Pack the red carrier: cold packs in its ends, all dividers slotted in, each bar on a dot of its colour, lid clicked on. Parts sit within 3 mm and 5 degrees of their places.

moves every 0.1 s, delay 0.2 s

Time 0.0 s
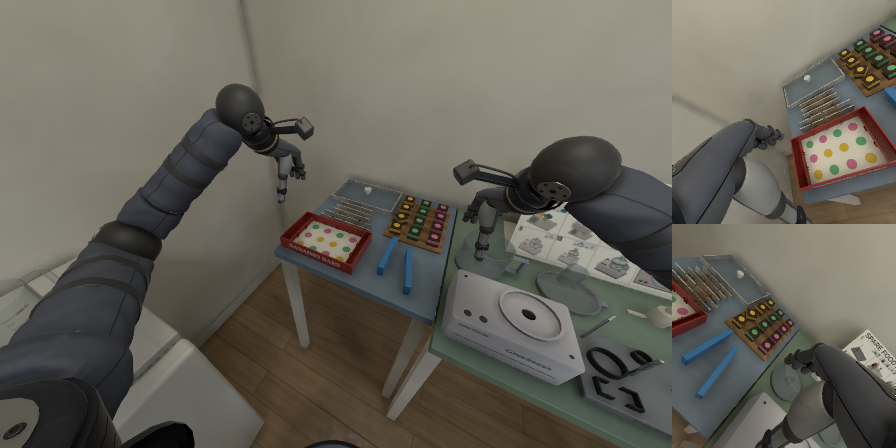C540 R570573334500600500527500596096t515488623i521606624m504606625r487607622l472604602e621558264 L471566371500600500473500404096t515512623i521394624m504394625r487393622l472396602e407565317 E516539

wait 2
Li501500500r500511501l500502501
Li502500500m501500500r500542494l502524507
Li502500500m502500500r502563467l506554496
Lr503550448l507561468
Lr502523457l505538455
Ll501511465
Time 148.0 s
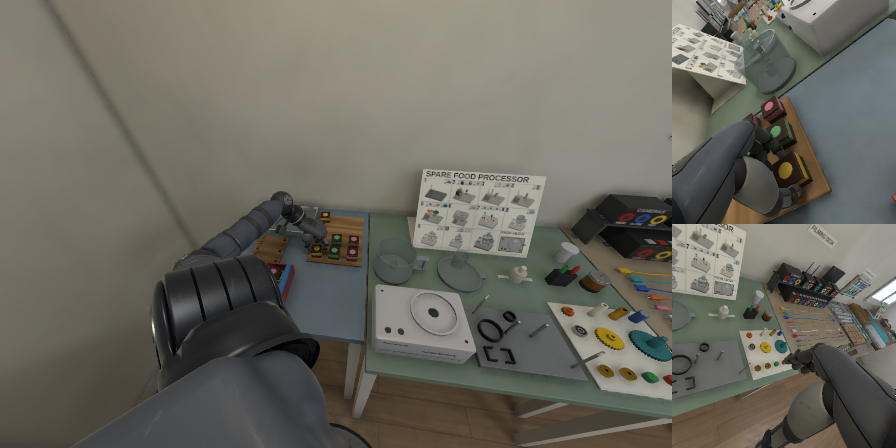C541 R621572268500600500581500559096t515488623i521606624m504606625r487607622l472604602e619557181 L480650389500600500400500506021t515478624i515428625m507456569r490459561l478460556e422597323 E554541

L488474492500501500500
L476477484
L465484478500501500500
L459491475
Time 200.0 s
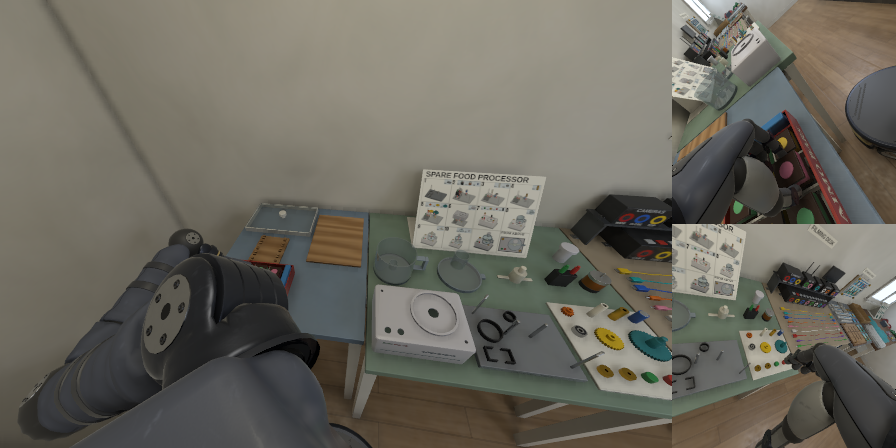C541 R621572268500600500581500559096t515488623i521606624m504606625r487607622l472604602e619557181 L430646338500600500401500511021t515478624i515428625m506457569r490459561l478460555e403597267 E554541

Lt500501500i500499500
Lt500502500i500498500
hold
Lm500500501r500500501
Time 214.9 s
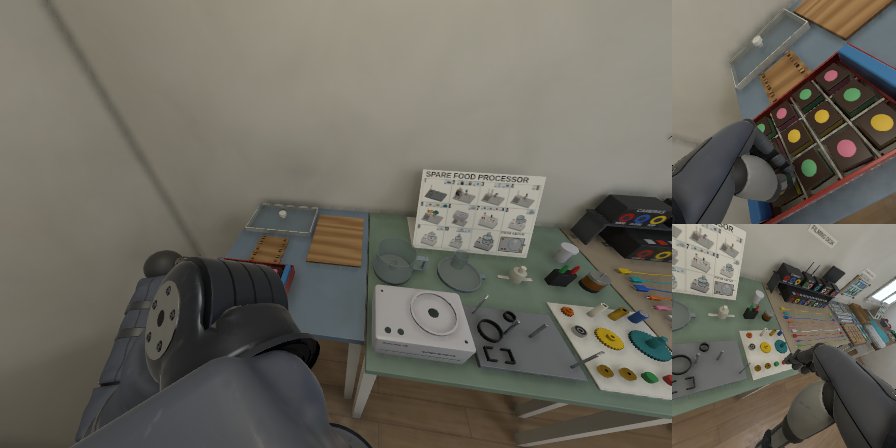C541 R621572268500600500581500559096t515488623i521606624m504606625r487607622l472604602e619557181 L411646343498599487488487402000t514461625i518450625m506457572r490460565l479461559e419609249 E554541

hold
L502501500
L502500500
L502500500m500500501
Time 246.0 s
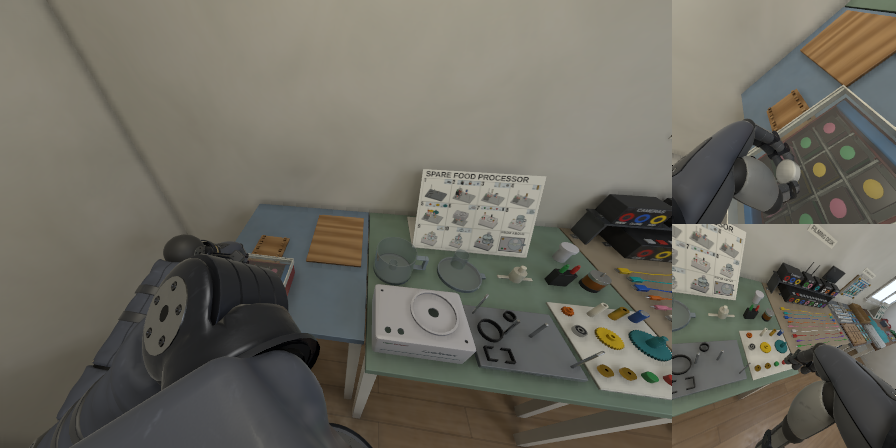C541 R621572268500600500581500559096t515488623i521606624m504606625r487607622l472604602e619557181 L426635352501600498489498401022t515473624i523436625m506435625r490458556l478459551e411603252 E554541

L500503499
L500503500t505462483r500499499
L500504500
L500503500
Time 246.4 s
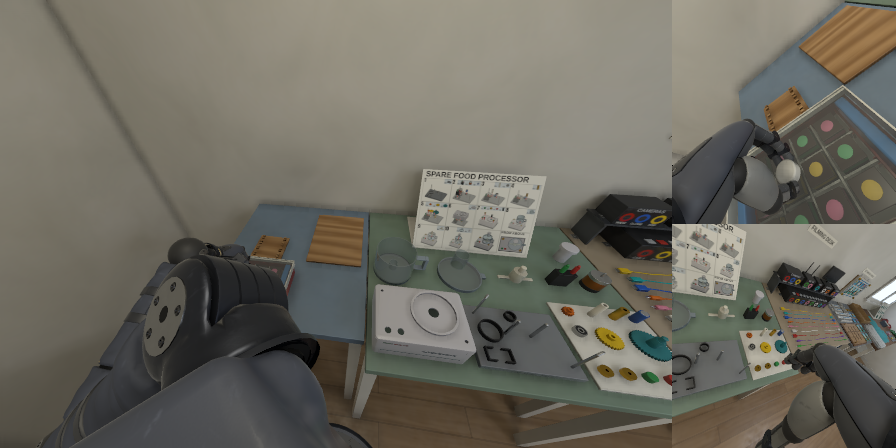C541 R621572268500600500581500559096t515488623i521606624m504606625r487607622l472604602e619557182 L426637352501600498489498401022t515473624i523436625m506435625r490458556l478459551e412604252 E554541

L500502500
hold
hold
hold
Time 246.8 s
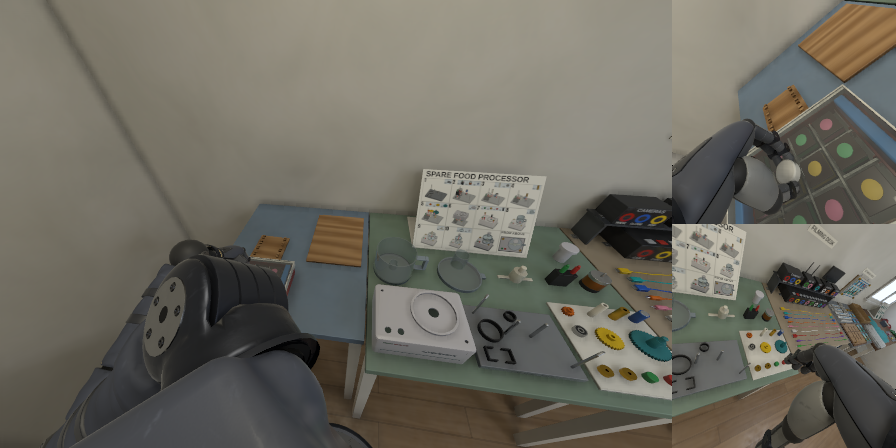C541 R621572268500600500581500559096t515488623i521606624m504606625r487607622l472604602e619557182 L426638352501600498489498401022t515473624i523436625m506435625r490457556l478459551e412604252 E554541

L500504500
L500507500
L500510500
L500514500
L500517500
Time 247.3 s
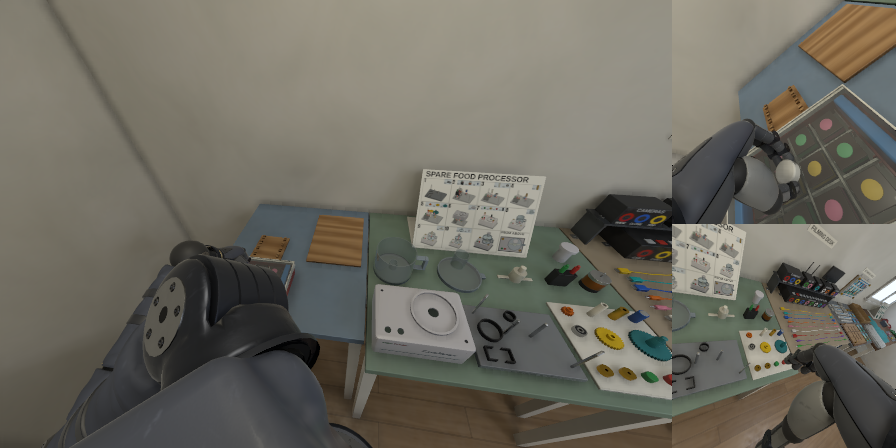C541 R621572268500600500581500559096t515488623i521606624m504606625r487607622l472604602e619557182 L426639353501600499489499401022t515473624i523436625m506436624r490457556l478459551e413605252 E554541

L500518500
L500518500
L500517500
L500512500
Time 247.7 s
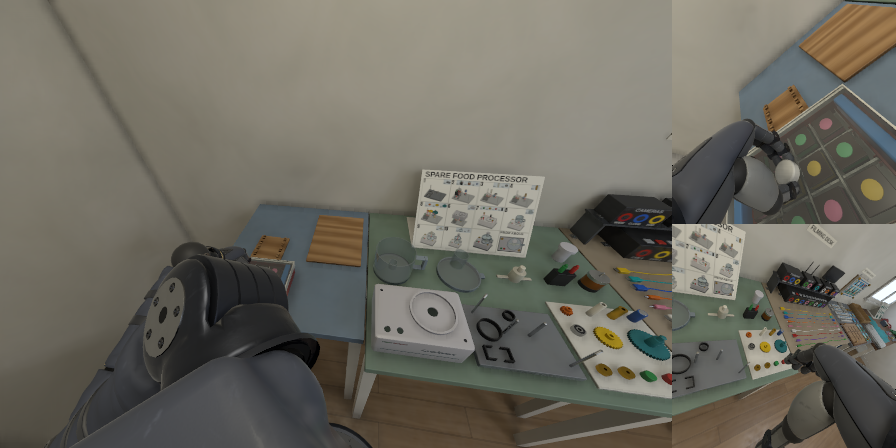C541 R621572268500600500581500559096t515488623i521606624m504606625r487607622l472604602e618557183 L425639353500600500489500401022t515473624i523437625m506436624r490457556l478459551e413605253 E554541

L500507500
L500503500
L500501500
L500500500
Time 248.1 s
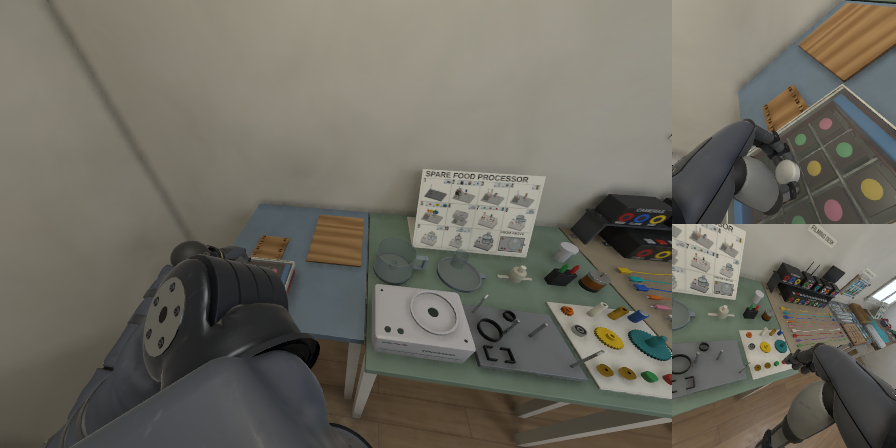C541 R621572268500600500581500559096t515488623i521606624m504606625r487607622l472604602e619557182 L426639352501600498489498401022t515473624i523437625m506436624r490457556l478459551e413604252 E554541

hold
L500500500
hold
hold
L501499500
L501498500
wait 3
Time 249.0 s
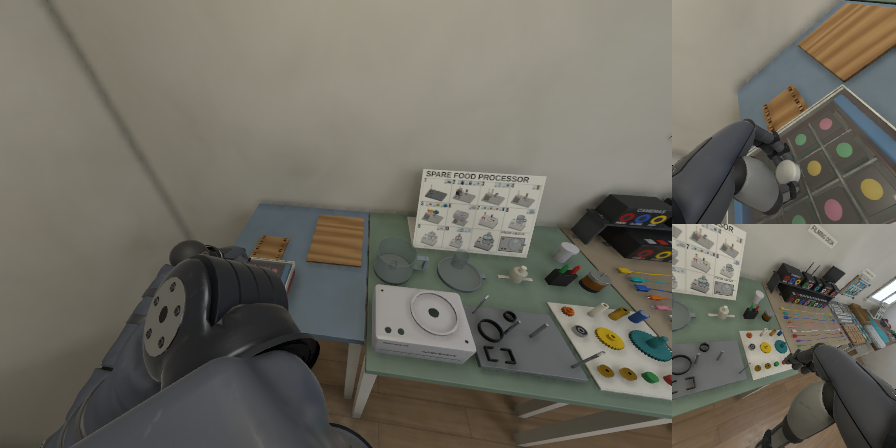C541 R621572268500600500581500559096t515488623i521606624m504606625r487607622l472604602e619557181 L426639352501600498489498401022t515473624i523437625m506436624r490457556l478459551e413604251 E554541

L500499500
L500500500t503471490i498516495m500514495
Lt501490498i499505499m500505499
Lt500501500i500499500m500499500
Lt500502500i500498500m500498500
Lt500502500i500497500m500497500
Lt500503500i500496500m500496500
Lt500503500i500494500m500494500r500501504l500500503
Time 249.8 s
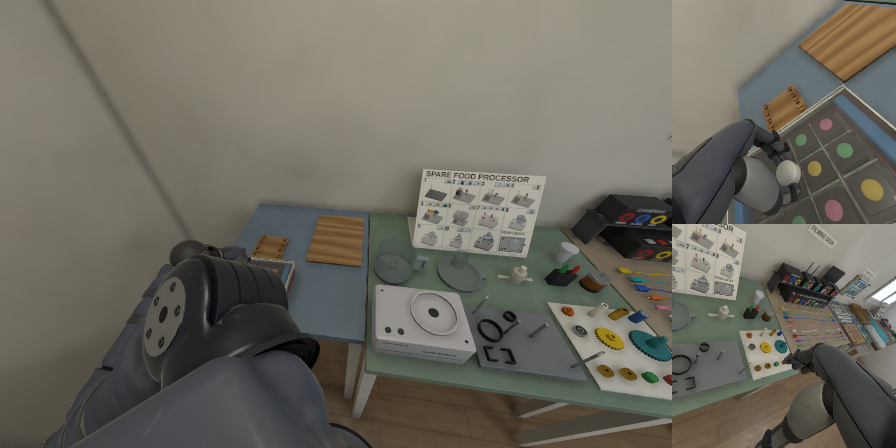C541 R621572268500600500581500559096t515488623i521606624m504606625r487607622l472604602e619557181 L426639352501600498489498401027t515476624i523435626m506434625r490457556l478459551e412604251 E554541

Lt500502500i500496500m500496500l500501503
Lt501500500m500499500r500502507l501502506
Lt500499500r500501504
Lt500499500l500500503
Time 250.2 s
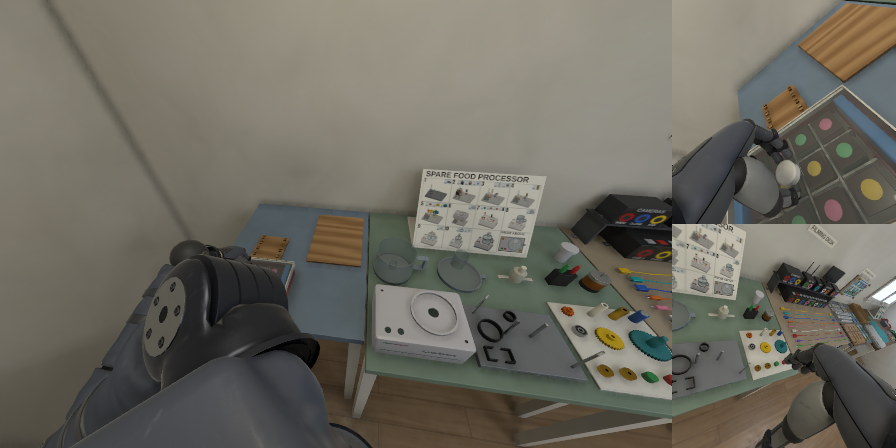C541 R621572268500600500581500559096t515488623i521606624m504606625r487607622l472604602e619557182 L426639352501600498489498401035t515479624i523429626m506428625r490458559l478459553e412604251 E554541

Lr500500502l500500502
hold
Lr500500502
Lr500500502l500500501
L500499500t500503500i500496500m500496500
L500494500t500512500i500487500m500487500
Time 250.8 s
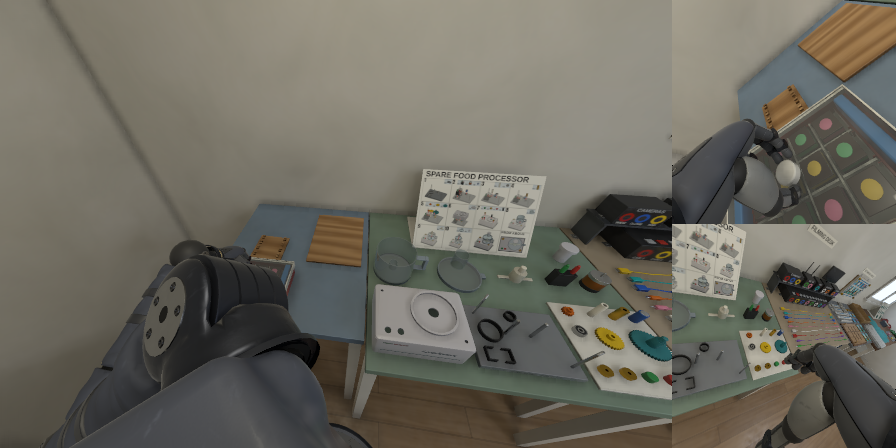C541 R621572268500600500581500559096t515488623i521606624m504606625r487607622l472604602e619557181 L426639352501600498489498401034t515478624i523429626m506429625r490459565l478461559e412604251 E554541

L500486499t500512500
L500475496
L499466492m500497500
L499464488e495492496
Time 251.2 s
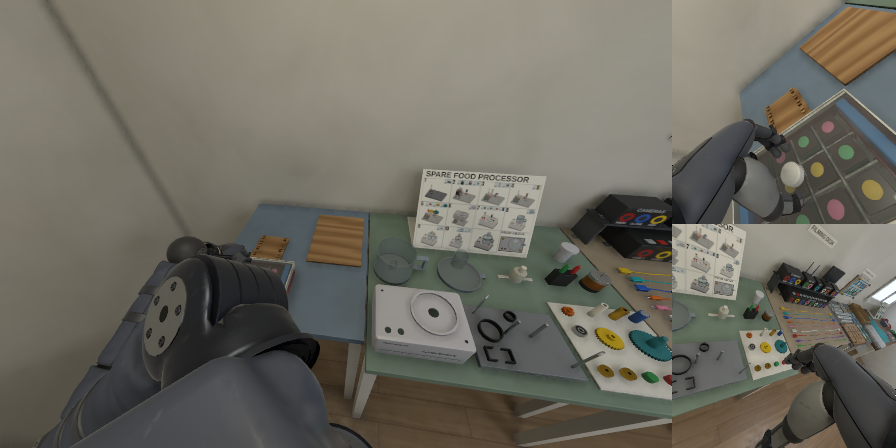C541 R621572268500600500581500559096t515488623i521606624m504606625r487607622l472604602e619557181 L426632351501600498489498401058t515489624i523417626m506417625r490459566l478461559e410602252 E554541

L498466485e504503497
L498475487e509511500
L499484491e508512503
L500493496e505507503
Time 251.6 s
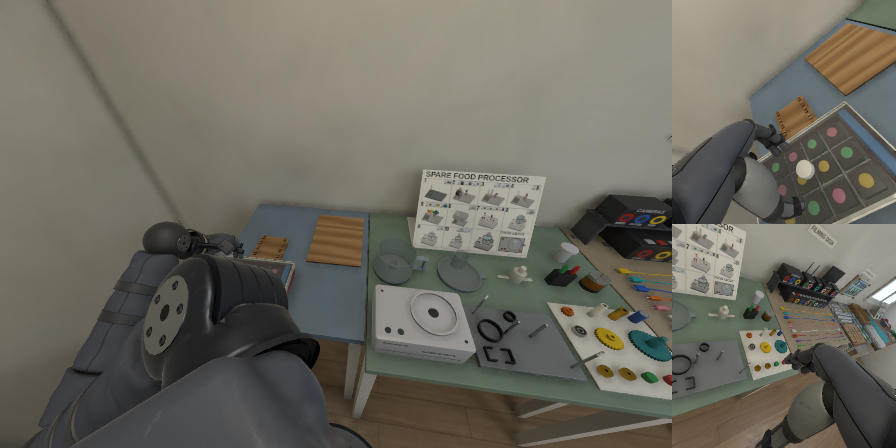C541 R621572268500600500581500559096t515488623i521606624m504606625r487607622l472604602e619557182 L425618346501600498489498401060t515490624i523416626m506416625r490459566l478461559e411602251 E554541

hold
hold
hold
hold
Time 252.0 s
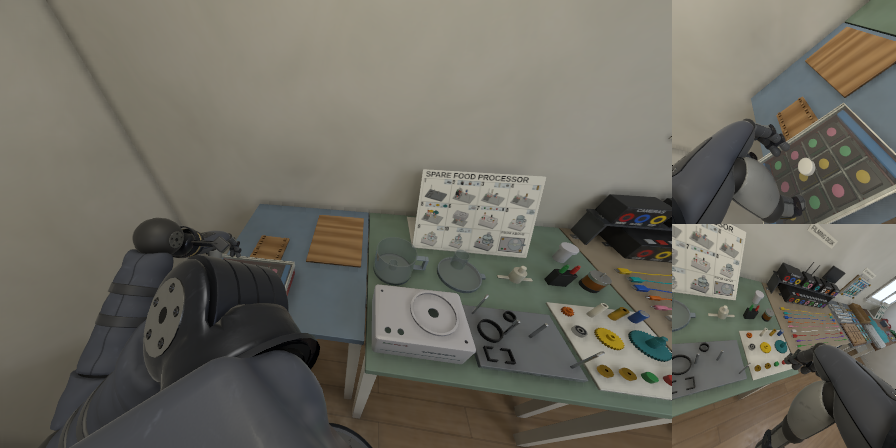C541 R621572268500600500581500559096t515488623i521606624m504606625r487607622l472604602e619557181 L425617344501600498489498401060t515490624i523416626m506416625r490459566l478461559e412604252 E554541

hold
hold
hold
hold
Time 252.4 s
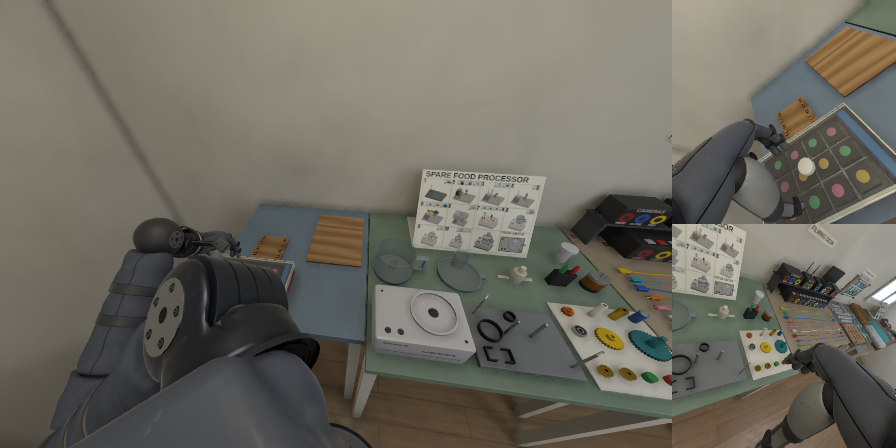C541 R621572268500600500581500559096t515488623i521606624m504606625r487607622l472604602e619557181 L425617344501600498489498401060t515490624i523416626m506416625r490459566l478461559e412604252 E554541

hold
hold
hold
hold
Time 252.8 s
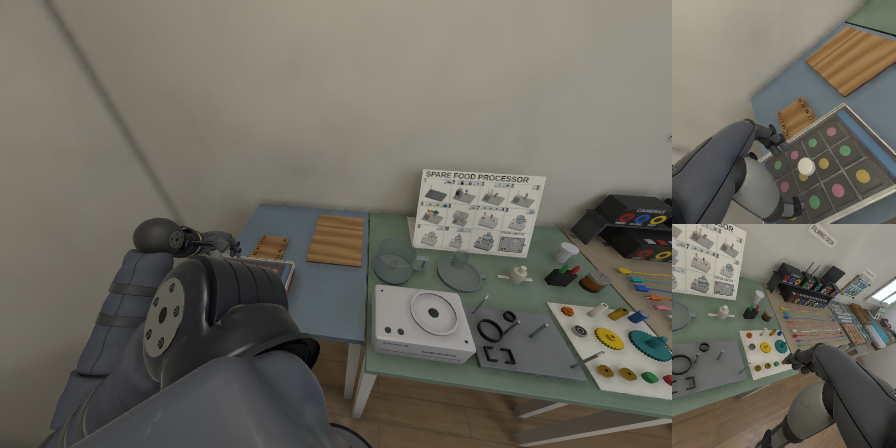C541 R621572268500600500581500559096t515488623i521606624m504606625r487607622l472604602e619557181 L425617344501600498489498401060t515490624i523416626m506416625r490459566l478461559e412604252 E554541

done
